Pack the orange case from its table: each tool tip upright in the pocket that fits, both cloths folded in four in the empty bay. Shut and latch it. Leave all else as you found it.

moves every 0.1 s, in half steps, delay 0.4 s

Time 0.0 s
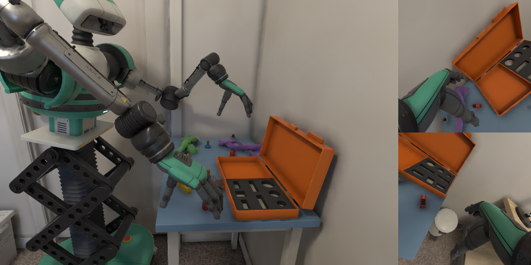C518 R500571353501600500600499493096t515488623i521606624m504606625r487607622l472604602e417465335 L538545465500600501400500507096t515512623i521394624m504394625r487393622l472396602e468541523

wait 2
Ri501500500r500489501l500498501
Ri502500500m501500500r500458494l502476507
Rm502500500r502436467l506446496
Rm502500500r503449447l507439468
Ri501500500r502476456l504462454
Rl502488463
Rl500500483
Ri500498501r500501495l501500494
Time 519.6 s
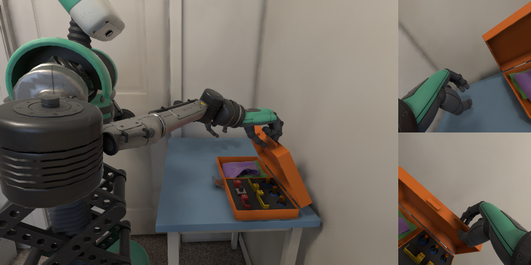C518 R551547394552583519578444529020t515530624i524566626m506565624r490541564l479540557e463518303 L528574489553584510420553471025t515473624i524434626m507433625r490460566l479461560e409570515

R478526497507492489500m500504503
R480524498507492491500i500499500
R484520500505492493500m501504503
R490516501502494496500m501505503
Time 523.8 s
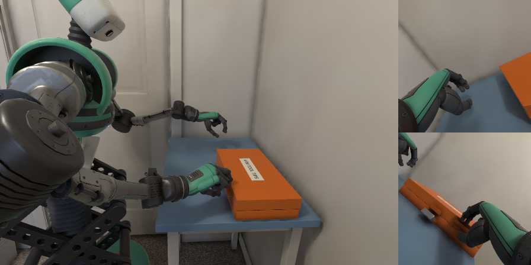C518 R521584391566567535559426531025t515527624i524566625m506567625r490541566l478539560e456521300 L528574489553584510420553471025t515473624i524434626m507433625r490460566l479461560e409570515

L485494456501522494500t500518500i500483500m500482500
L482494449501528492500t500518500i500483500m500483500
L480494445501530492500
R500502500 L479494443501530494500
L481494443501530494500
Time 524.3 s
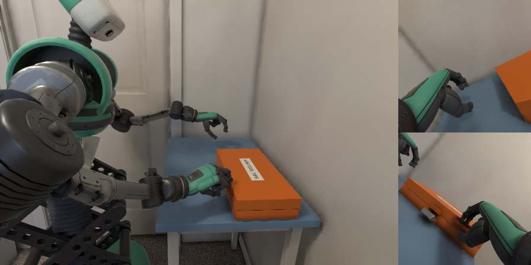C518 R521584391566567535559426531025t515527624i524566625m506567625r490541566l478539560e456520300 L526573485555584506419555477044t515483624i524423626m507423626r490460566l479461560e408570516

R498502500 L481494443501528492500
L483498444499528492500
L483504442499526494500e501490508
R500502500 L485504440501524494500
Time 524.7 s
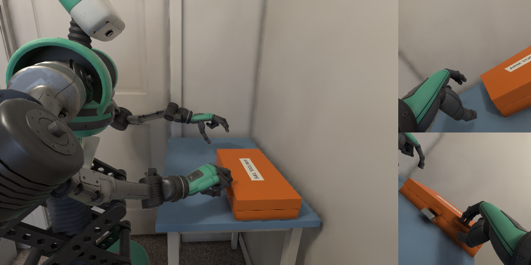C518 R521584391566567535559426531025t515527624i524566625m506567625r490541566l478539560e456521301 L523572473559581495419559495078t515500624i524407626m507407626r490460566l479461560e404568518

L485506438501522494500
R500502500 L487510438498522496500
R498502500 L487510438500522496500
L487508438501522494500
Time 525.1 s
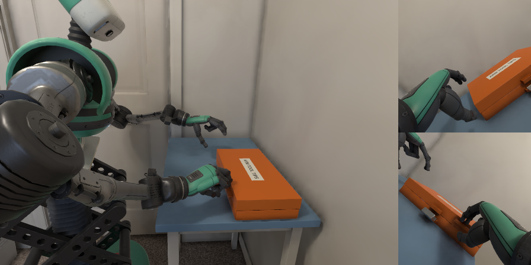C518 R521584391566567535559426531025t515527624i524566625m506567625r490541566l478539560e456521301 L519572460561578483423563511079t515501624i524406626m507406626r490460566l479461560e403566521

R500502500 L485508438501522494500
L487508438499522494500
R500502500 L487510438498522496500
L487510438500520496500
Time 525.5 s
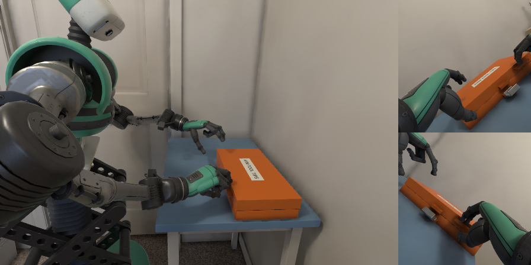C518 R521585391566567535559426531025t515527624i524566625m506567625r490541566l478539560e456521301 L516574447560576474428565524079t515501624i524406626m507406626r490460566l479461560e406567519

R498502500 L493510445500518496500
L498512453500516496500
L505516462500512496500
R500500502 L508518469500508498500
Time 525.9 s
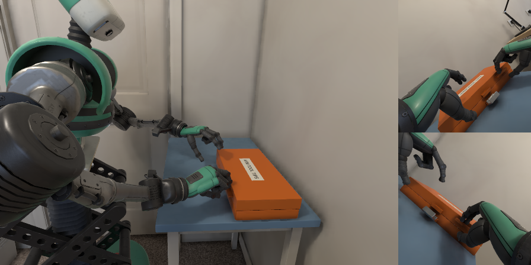C518 R521586391566567535559426531025t515527624i524566625m506567625r490541566l478539560e456522301 L513576433558573464436568535079t515501624i524406626m507406626r490460566l479461560e409568517

L511518473500506500500
R500502500 L511518475500506500500
L513518475500506498500
Rm501499500 L511516477500506498500
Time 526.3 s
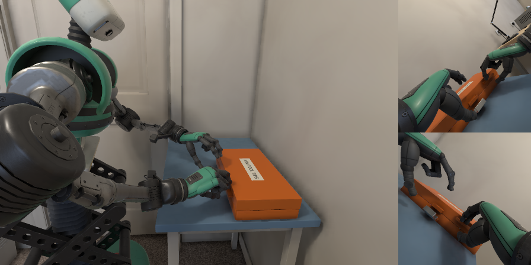C518 R521586391566567535559426531025t515527624i524566625m506567625r490541566l478539560e456522301 L512579422556572458442570542079t515501624i524406626m507406626r490460566l479461560e415569514

L508512483
L505508491
Rm500498500 L503504494
Rm500497500
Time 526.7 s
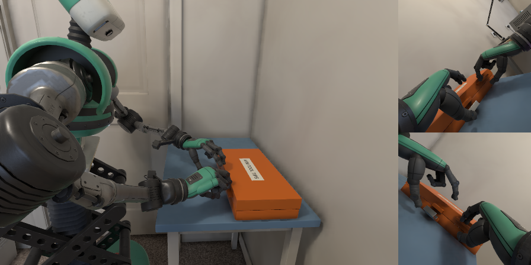C518 R521586391566567535559426531025t515527624i524566625m506568625r490541566l478539560e456522301 L515583416554571456445570545079t515501624i524406626m507406626r490460566l479461560e419569511

hold
hold
L502500500
Rm499497499 L504502500
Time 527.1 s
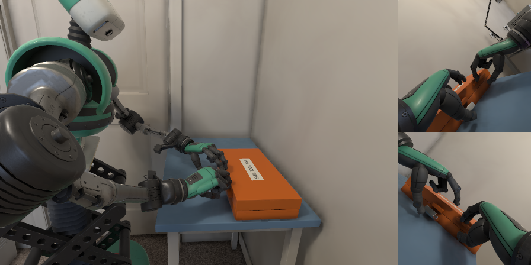C518 R521586391566567535559426531025t515527624i524566625m507568625r490541566l478539560e456522301 L516585414554571455446570546079t515501624i524406626m507406626r490460566l479461560e421570508

L504506498
L506508499
Rm500496499 L506508499
L506506497
L508504499
